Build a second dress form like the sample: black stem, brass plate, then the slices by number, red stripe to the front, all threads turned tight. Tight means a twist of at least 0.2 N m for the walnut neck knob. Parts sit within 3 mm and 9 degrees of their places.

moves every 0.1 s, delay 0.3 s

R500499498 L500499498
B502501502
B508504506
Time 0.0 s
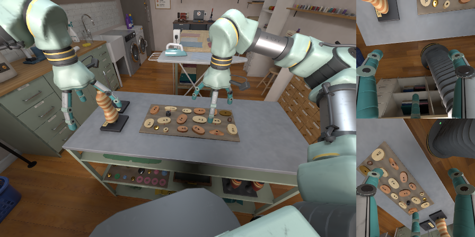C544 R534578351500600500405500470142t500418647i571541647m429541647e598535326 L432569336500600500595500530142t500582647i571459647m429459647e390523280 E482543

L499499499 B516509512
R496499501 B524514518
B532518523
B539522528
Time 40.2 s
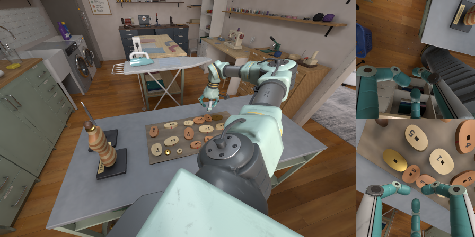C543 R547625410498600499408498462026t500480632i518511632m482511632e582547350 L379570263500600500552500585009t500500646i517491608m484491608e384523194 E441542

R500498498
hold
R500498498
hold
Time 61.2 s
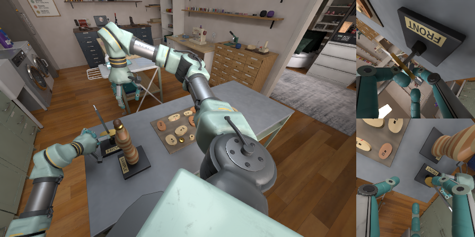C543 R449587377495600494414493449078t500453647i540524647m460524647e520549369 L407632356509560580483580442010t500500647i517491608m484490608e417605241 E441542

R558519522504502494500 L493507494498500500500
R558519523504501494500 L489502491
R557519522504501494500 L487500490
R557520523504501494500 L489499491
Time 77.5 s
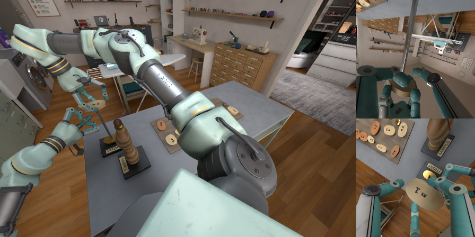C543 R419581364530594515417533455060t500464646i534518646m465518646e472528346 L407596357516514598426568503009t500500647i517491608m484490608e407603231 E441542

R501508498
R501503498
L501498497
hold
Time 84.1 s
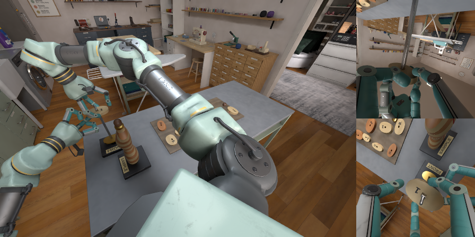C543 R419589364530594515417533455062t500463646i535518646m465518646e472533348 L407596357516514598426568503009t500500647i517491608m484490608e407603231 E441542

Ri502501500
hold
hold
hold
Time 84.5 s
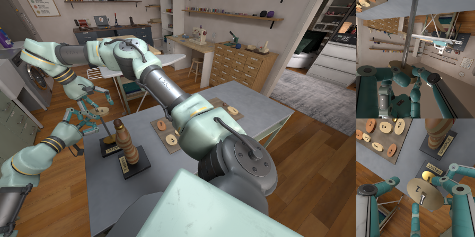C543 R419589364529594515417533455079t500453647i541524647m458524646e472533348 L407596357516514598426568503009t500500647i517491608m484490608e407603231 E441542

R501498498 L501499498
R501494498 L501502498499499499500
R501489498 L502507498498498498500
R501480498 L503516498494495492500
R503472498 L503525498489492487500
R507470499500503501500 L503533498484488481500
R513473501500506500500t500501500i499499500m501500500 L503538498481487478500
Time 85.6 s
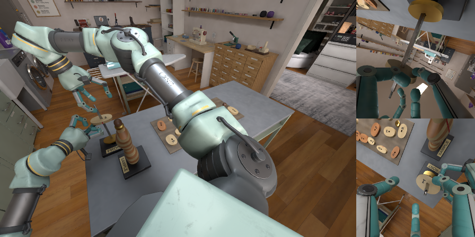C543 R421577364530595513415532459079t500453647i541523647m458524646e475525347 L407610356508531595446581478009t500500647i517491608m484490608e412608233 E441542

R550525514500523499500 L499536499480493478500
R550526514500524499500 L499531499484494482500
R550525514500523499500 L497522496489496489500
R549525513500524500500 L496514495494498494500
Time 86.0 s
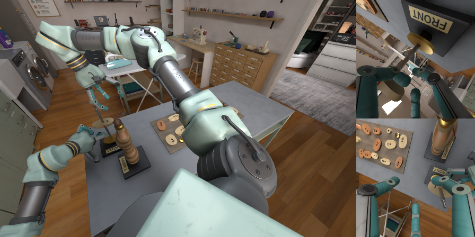C543 R435582369532595507408532480078t500453647i540523647m459524646e489530357 L407626356509552585476584451009t500500647i517491608m484490608e415606238 E441542

R549524513500523500500 L493507493
R549525513500524499500 L492504493499500500500
R549525514499523499500 L492503493
R549525515499524499500 L491503493
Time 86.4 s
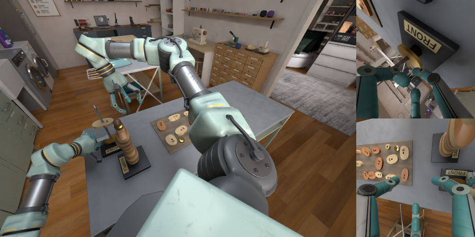C543 R451590373533594499406533503078t500453647i540523647m459524646e502536363 L406634356513561578490579440009t500500647i517491608m484490608e416604241 E441542

R549525515500523500500 L492501493
R549525515500524500500 L493500494
R548525514500523500500
R548524514500524499500 L499498497
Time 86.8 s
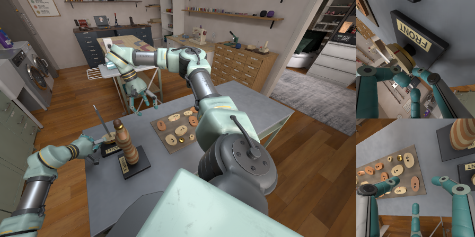C543 R469601379532594487412534533078t500453647i540523647m459524646e522546369 L403636354513562578490579439010t500500646i517491608m484490608e415604240 E441542

R548525514500523499500
R548525515500524499500 L500498498
R547525515500523500500
R547524515500523500500
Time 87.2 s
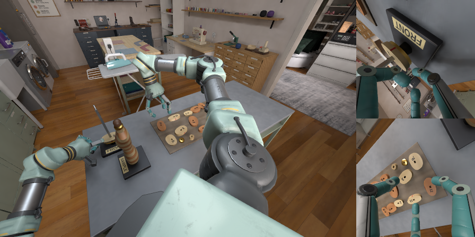C543 R484609384528594480423534553078t500453647i540523647m459524646e534551369 L401636353513562578490579439010t500500646i517491608m484490608e414604239 E441542

R547524515500523500500
R547525516500524500500
R547525516500524500500
R546524515500523500500
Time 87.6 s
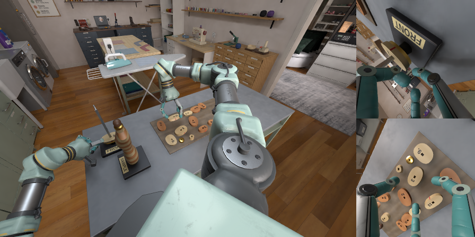C543 R502619390520594472444535575078t500453647i540523647m459524646e550557366 L401636353513562578490579439010t500500646i517491608m484490608e414604239 E441542

R543522514500521500500
R538519513500518500500
R528514509500514500500
R519509506501509500500
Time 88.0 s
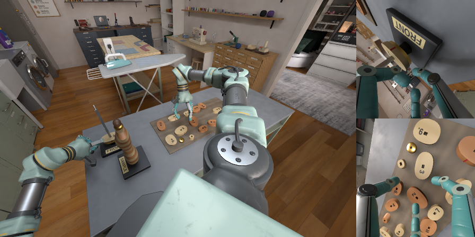C543 R516628395513593467464536586078t500453647i540523647m459524646e557559364 L401636353513562578490579439010t500500646i517491608m484490608e414604239 E441542

R510503502501505500500
hold
R501498498
hold
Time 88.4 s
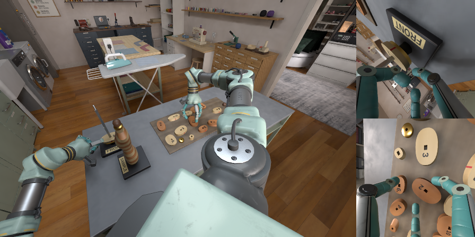C543 R527634399506593465481536591078t500453647i540523647m459524646e561559362 L400636353513562578490579439010t500500646i517491608m484490608e413604239 E441542

hold
hold
hold
hold
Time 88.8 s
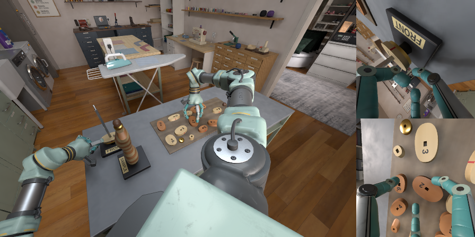C543 R528634399506594465483535592078t500453647i540523647m459524646e562559362 L401636353513562578490579439010t500500646i517491608m484490608e414604239 E441542

hold
hold
hold
R499498499
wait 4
R501503498 L501493498
R501509498500500499500 L501487498501501501500
R502516498 L502477498503501504500
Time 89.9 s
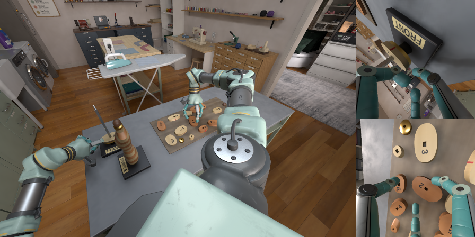C543 R527634399506594465483535592078t500453647i540523647m459524646e561559362 L401636353513562578490579439010t500500646i517491608m484490608e414604239 E441542

R501520498 L503469499507502508500
R501518498500499500500 L505462500512504514500
R501512498t500504500i496498500m503498500 L506459501517506520500
R501505498t500510500i491495500m510494500 L507458501520508523500
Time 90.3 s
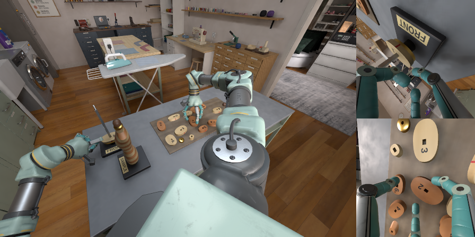C543 R528639399507593465483536592078t500453647i540523647m459524646e560561363 L401630353511560579486580442010t500500646i517491608m484490608e412604238 E441542

R501502498t500504499i495497499m505497499 L507458501521510524500
R500500498t500506499i493496498m507496499 L507458502522512524500
Rt500504499i493497498m506497499 L506459502522513524500e494499493
Rt500505499i492497499m507496499 L505460503521513523500e491493495
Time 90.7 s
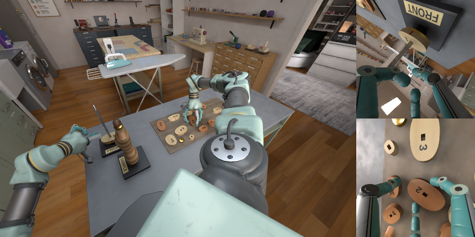C543 R528643399507593465482536592065t500460647i536520647m464520646e559562363 L403615354506543590461584462010t500500646i517491608m484490608e411607233 E441542

Ri493497499 L505461502519513522500
Rt500502500 L504469501515511517500
L503477500511508512500
L502487499506505506500
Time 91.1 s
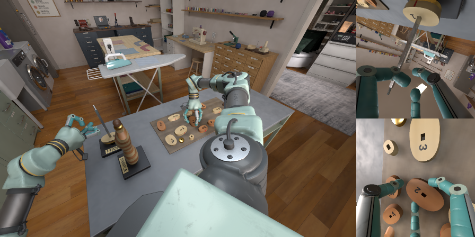C543 R528643399507593465482536592061t500464645i534518646m464518646e558562363 L405603356510524596437577487010t500500646i517491608m484490608e409607231 E441542

hold
L501497498
hold
hold
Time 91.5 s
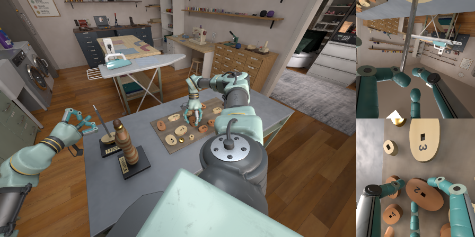C543 R528643399507593465482536592059t500466646i534517646m465518646e559562363 L405596356517514598427568502010t500500646i517491608m484490608e406604230 E441542

hold
R500496499
R500494498
R499488498
R497481497500498500500
R491473495500494500500
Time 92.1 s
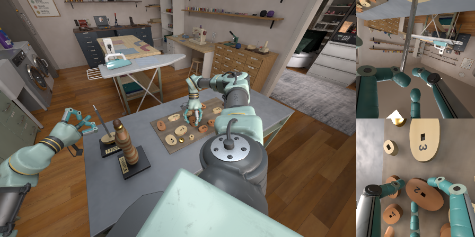C543 R528643399507593465482536592059t500466646i534517646m465518646e559562363 L405596356517514598427568503010t500500646i517491608m484490608e406604230 E441542

R484468491500489500500
R474466488500483500500
R466465485500477500500
R459466483499473500500
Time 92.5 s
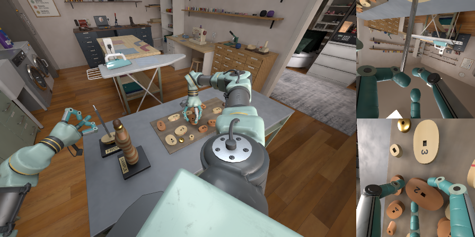C543 R526637399508593465479536591059t500466646i534517646m465518646e560561363 L405596356517514598427568503010t500500646i517491608m484490608e406604230 E441542

R457466482499472500500
R456467483500472499500
R456467483500472500500e465487509 Le501499502
R456467483500471500500
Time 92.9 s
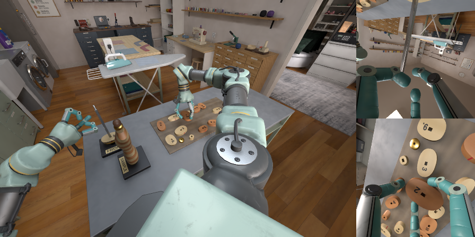C543 R513624394518593469451536580059t500466646i534517646m465518646e554558365 L405596356517514598427568503010t500500646i517491608m484490608e406604231 E441542

R456466483500471500500
R456466483500471500500
R455467483500471500500
R455467483500471500500
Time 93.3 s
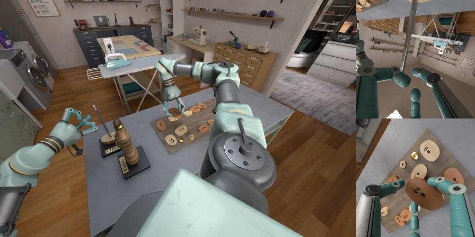C543 R497613389528593478427536558059t500466646i534517646m465518646e543553368 L406596356517514598427568503010t500500646i517491608m484490608e406604230 E441542

R455467484500471500500e452471500
R455467484500472500500
R455466484500472500500
R454466484500472500500
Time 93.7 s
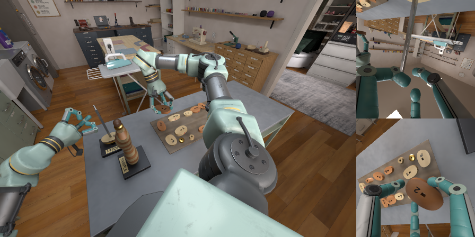C543 R482602384534593489411536529059t500466646i534517646m465518646e530546369 L406596356517514598427568503010t500500646i517491608m484490608e406604231 E441542

R454466484500471500500
R453467484500471500500
R454467484500471500500
R453468484500473500500
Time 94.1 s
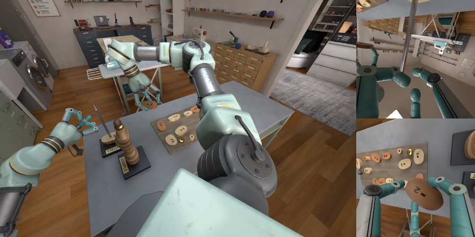C543 R468592380536593499407536502059t500466646i534517646m465518646e519538367 L406596356517514598427568503010t500500646i517491608m484490608e407604231 E441542

R453469483500475500500
R452474482500479500500
R451479481500484500500
R449486481501490501500
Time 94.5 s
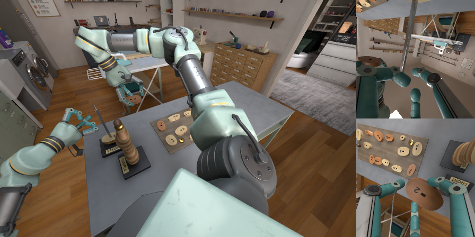C543 R451581376534593511412536470059t500466646i534517646m465518646e504528362 L406596356517514598427568503010t500500646i517491608m484490608e407604231 E441542

R449491480
R453495481
R459496482500500500500
R470497486500500500500
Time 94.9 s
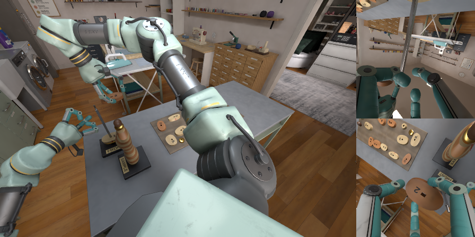C543 R431575369532593517419536454059t500466646i534517646m465518646e484522351 L406596357517514598427568503010t500500646i517491608m484490608e407604231 E441542

R480497490
R491498494
hold
hold
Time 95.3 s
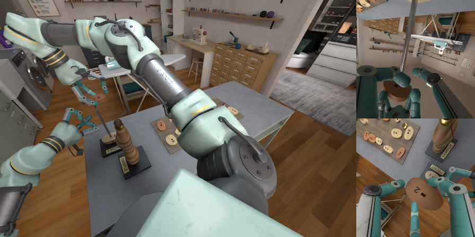C543 R420574365532593517419536454059t500466646i534517646m465518646e473523344 L406596357517514598427568503010t500500646i517491608m484490608e407604231 E441542

hold
hold
hold
L501498498
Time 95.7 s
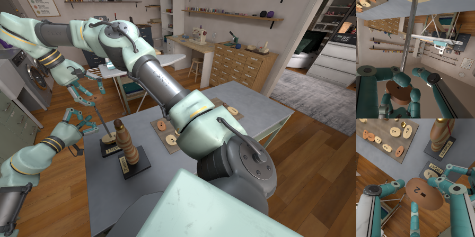C543 R418574364531593517419536454059t500466646i534517646m465518646e470523342 L406596357517514598427568503010t500500646i517491608m484490608e407604231 E441542

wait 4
R502498498
hold
hold
hold
R502501497500500501500
R502504497500500503500
R503508497499500503500
R503511498499500504500
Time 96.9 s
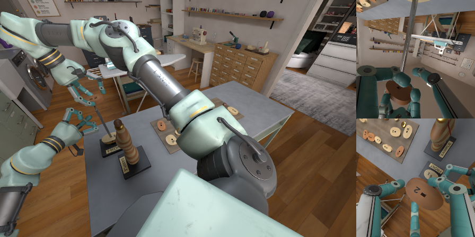C543 R418574364531593517419536454059t500466646i534517646m465518646e470523342 L406596357517514598427568503010t500500646i517491608m484490608e407604231 E441542

R502513498
R501515498
R501518498
R501520497
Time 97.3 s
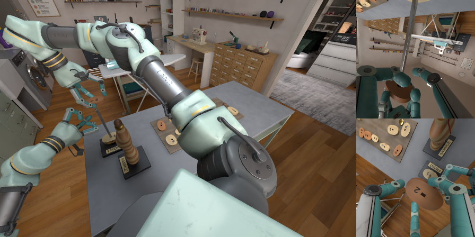C543 R419576364528594517418533454059t500466646i534517646m465518646e473525345 L406596357517514598427568503010t500500646i517491608m484490608e407604231 E441542

R501520498
R501519498
R501513499
R501508498
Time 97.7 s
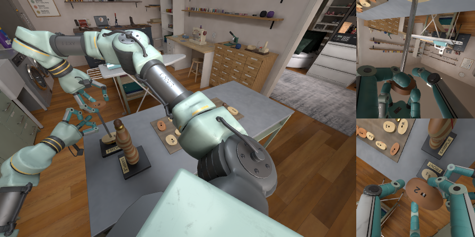C543 R419583364527595517417532454059t500466646i534517646m465518646e474529347 L406596357517514598427568503010t500500646i517491608m484490608e407604231 E441542

hold
hold
R501499498
hold
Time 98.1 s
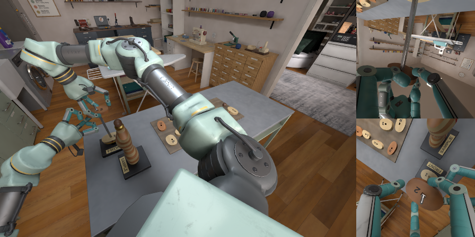C543 R419589364527595516417532454059t500466646i534517646m465518646e474532349 L406596357517514598427568503010t500500646i517491608m484490608e407604231 E441542

hold
hold
Rt500499500i494500499m506500499
Rt500494501i500503500m501502500
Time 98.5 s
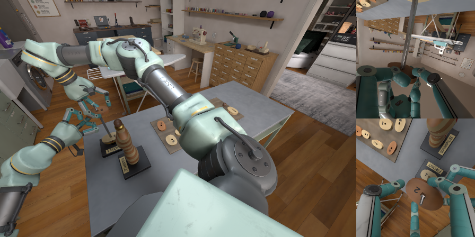C543 R419589364527595516417532454059t500466646i534517646m465518646e474533349 L406596357517514598427568503010t500500646i517491608m484490608e407604231 E441542

Rt500488501i505506501m496505501
Rt500488501i507506501m494506501
Ri507506500m494506500
Ri504503500m496503500
Ri501501500m499501500
hold
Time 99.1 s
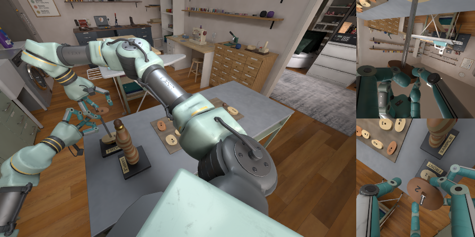C543 R419589364527595516417532454075t500454647i539522647m461523647e474533349 L406596357517514598427568503009t500500646i517491608m484490608e407604231 E441542

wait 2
R501496498 L501500498
R501492498 L501504498499499499500
R501484498 L502512498496496494500
R502475498 L503523498490492488500
R506471499 L504532498484488481500
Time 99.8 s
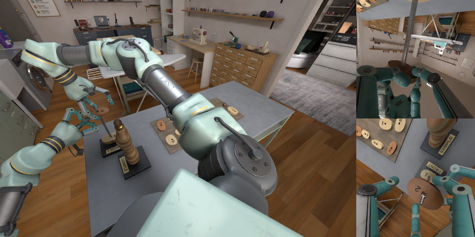C543 R419589364527595516417532454080t500452647i541524647m459524647e474533349 L406596357517514598427568503009t500500646i517491608m484490608e407604231 E441542

R513473501500499500500 L503538497479485476500
R524486504500498499500t500502500i498498500m502498500 L502540498477484472500
R535502508500497499500t500506499i493496499m507496499 L502542499475485471500
R546519511500496499500t500502500i498499500m502499500 L501541499476488471500
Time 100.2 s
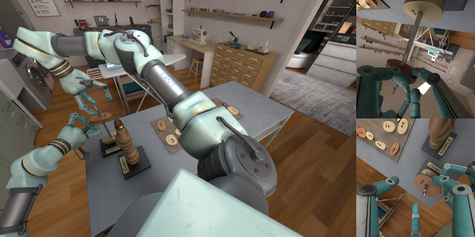C543 R420580364527595517417532453080t500452647i541524647m459524647e475527348 L407607357509528596442579483009t500500646i517491608m484490608e411607232 E441542

R553529513500496500500t500505499i494496499m506496499 L501540499476490473500
R556534513500496499500t500499500i502501500m498501500 L499534498480493478500
R557536512501496499500 L499525497486495485500
R557536512501495499500 L495516495492498492500
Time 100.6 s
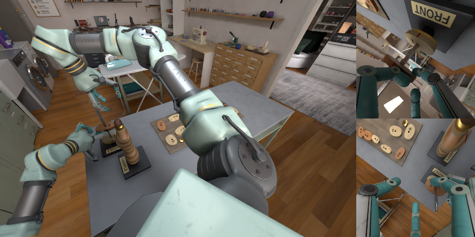C543 R432583367527595518419532450071t500456646i538522646m462522646e484527354 L407621356508549587472585455009t500500646i517491608m484490608e414607236 E441542

R558536512500495499500 L493509493
R558536512500495499500 L491505493
R558536513500496499500 L491504493
R557536513500495499500 L492503493
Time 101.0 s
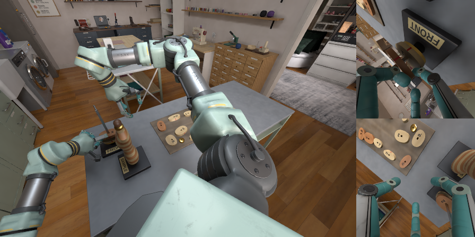C543 R454597373526594520423533445074t500456646i539522646m461523646e509537365 L405631355513561578490579440009t500500646i517491608m484490608e415603241 E441542

R557536514500495499500 L493502494t500501501
R557536513500495499500 L495500495
R558536513501496499500
R557535513501496499500
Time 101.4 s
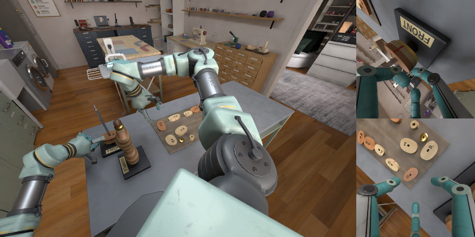C543 R471609377526594522426534442074t500456646i539522646m461523646e523543368 L402633354513561578490579440010t500500646i517491608m484490608e414603240 E441542

R558535513501495499500
R555534512500495499500
R550531511500496499500
R540525509500497499500
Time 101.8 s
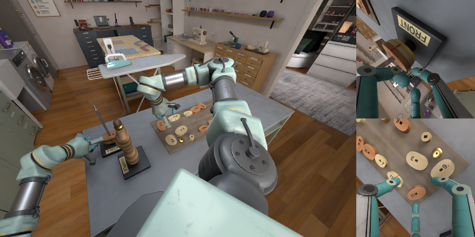C543 R491622383526594524430535438074t500456646i539522646m461523646e543551368 L401633353513561578489579440009t500500647i517491608m484490608e413603239 E441542

R529517506501498500500
R517509503501498500500
hold
hold
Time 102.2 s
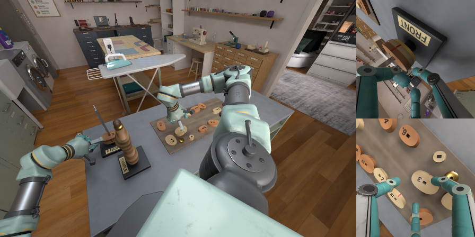C543 R508634387526593525433536434074t500456646i539522646m461523646e560557363 L401633353513561578489579440009t500500647i517491608m484490608e413603239 E441542

hold
hold
hold
hold
hold
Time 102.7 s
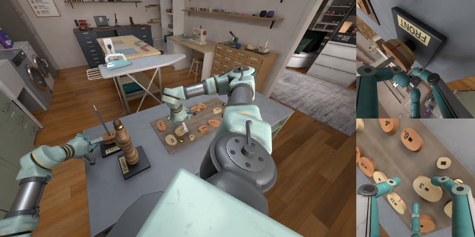C543 R510635388525593526434536434074t500456646i539522646m461523646e562557362 L401633353513561578489579440009t500500647i517491608m484490608e413603239 E441542

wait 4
R500498499 L500498498
hold
hold
R499503499 L500493499
R499508499 L500487499501500501500
R499516499 L501477499503501504500
R500519499 L503470499507502509500
R500517499 L505464499512504515500
R500511499t500504500i496498500m503498500 L507462500517506520500
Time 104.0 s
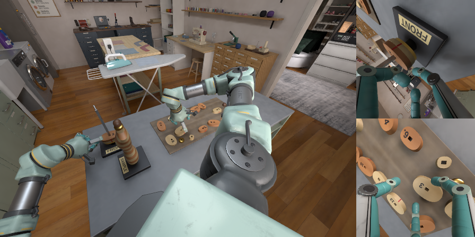C543 R510636388525593526434536434074t500456646i539522646m461523646e561557363 L401632353513561578489579440009t500500647i517491608m484490608e413603239 E441542

R500505499t500510500i490495500m509494500 L507462501520508523500
R500502498t500503500i495497500m505497500 L507462501521509524500e497509489
Rt500502500i498499500m502499500 L506462502521511524500
Rt500501500i499499500m502500500 L506463502521512524500
